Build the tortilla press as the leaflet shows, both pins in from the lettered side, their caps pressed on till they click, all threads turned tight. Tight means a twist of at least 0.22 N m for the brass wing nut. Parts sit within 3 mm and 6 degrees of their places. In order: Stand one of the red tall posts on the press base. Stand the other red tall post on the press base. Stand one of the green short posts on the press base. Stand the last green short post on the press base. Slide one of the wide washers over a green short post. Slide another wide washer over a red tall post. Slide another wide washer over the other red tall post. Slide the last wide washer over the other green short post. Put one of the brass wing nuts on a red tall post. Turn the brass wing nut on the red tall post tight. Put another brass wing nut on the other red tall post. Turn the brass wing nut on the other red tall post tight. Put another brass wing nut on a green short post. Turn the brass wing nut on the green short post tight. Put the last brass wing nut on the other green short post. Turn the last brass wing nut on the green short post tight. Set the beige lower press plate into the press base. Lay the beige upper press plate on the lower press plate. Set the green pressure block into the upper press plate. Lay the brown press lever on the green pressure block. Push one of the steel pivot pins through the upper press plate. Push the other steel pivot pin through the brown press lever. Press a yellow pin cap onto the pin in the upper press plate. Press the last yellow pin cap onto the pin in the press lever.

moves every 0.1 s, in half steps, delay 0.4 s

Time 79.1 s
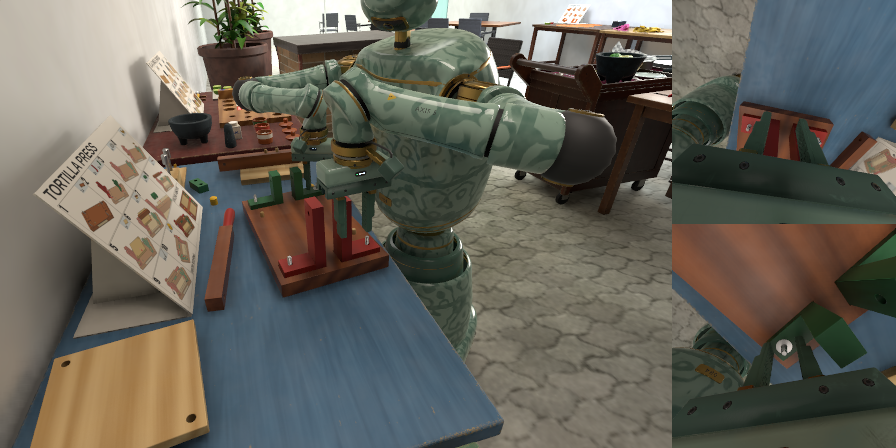C531 R482607483499600500401499511032e434557537 L503586393501600500407500462036e570542368

R491426515500524500500
R479420534500548500500e493470540
R466424549500568500500e493478558
R461434555500580498500
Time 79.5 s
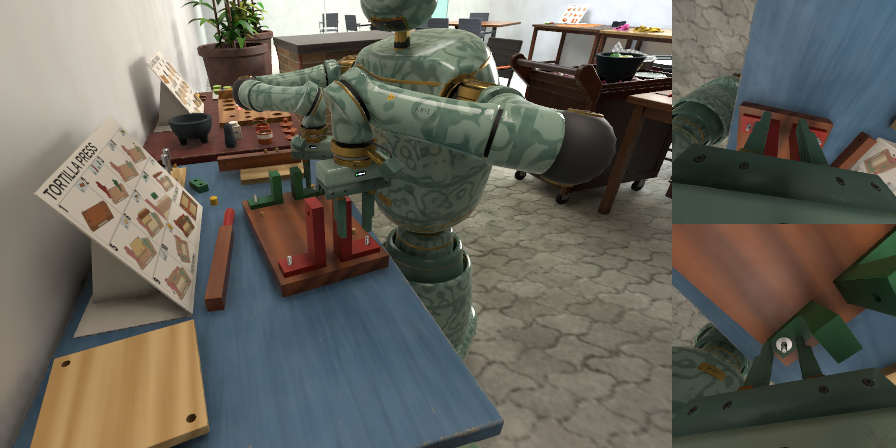C531 R482605483500600500401500512032e434556537 L503586393501600500407500462036e570542368

R464442551502584498500
R468444547502584500500
R470446546502584500500
R470448544502584500500
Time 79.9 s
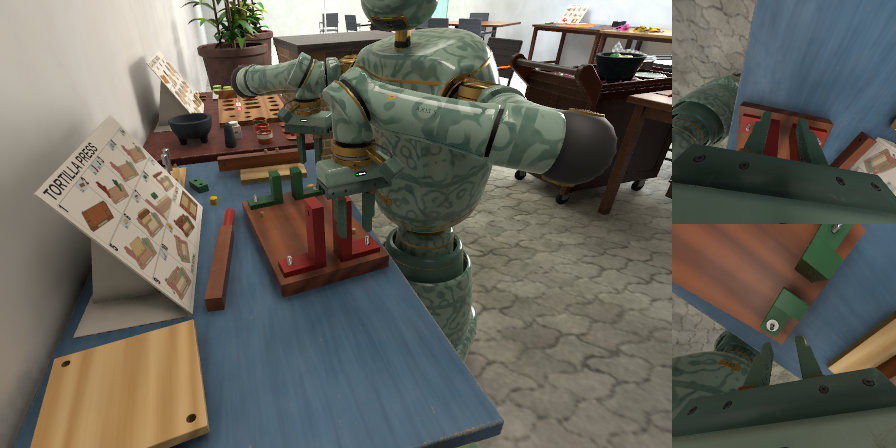C531 R478590490499600499409500542032e432550544 L503586393500600500407500462036e570542368

R470448544502584500500
R470448544502584500500
R470446544502584500500e511468557
R468442547502584500500e519456560
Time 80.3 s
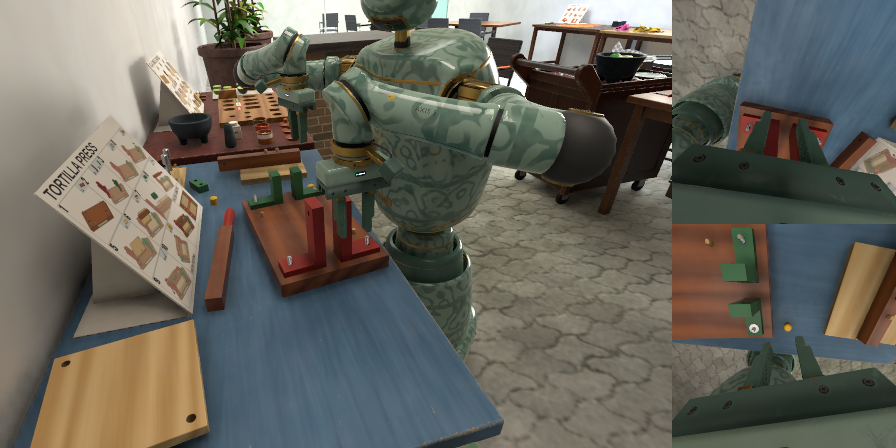C531 R471578499500600499449501586032e432546557 L503586393501600500407500462036e570542368

R466438549502582500500e524452568
R468440547502572500500e529450565
R470444544500558500500e531452557
R477456534500540500500e530462547
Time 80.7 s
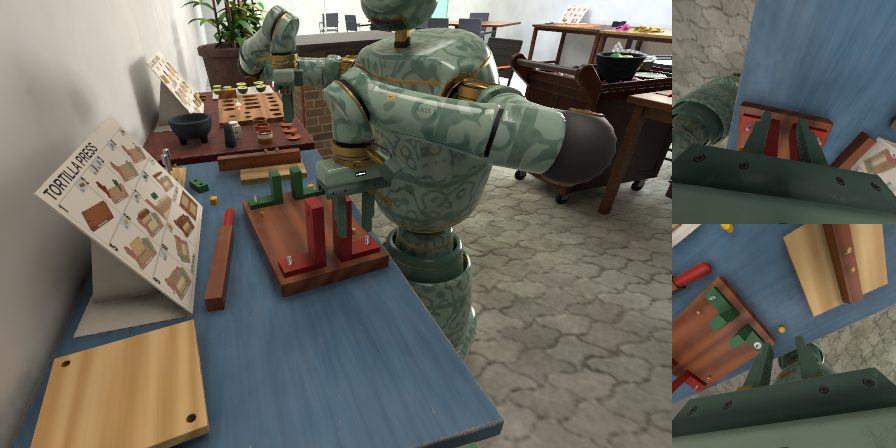C531 R465567508500600499506501600032e434541568 L503586393501600500407500462036e570542368

R486472523500524500500
R493488509
R498494502
hold
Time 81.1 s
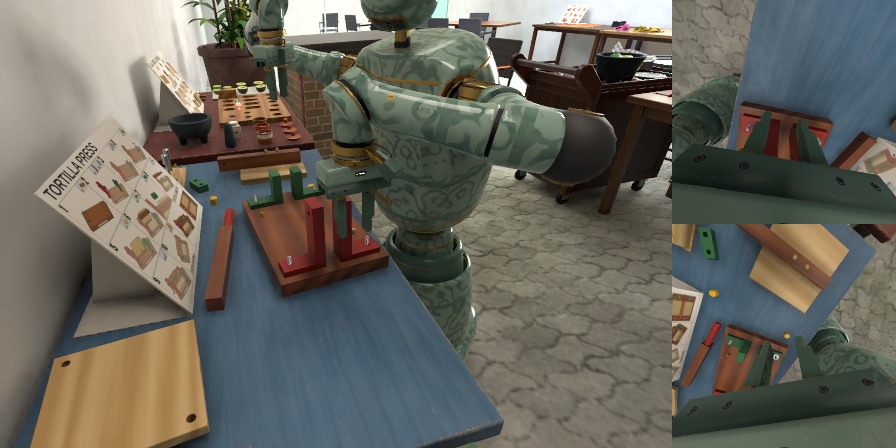C531 R458555518500600500556500583032e440531581 L503586393501600500407500462036e570542368

hold
B500500501
B500500508
B500500522
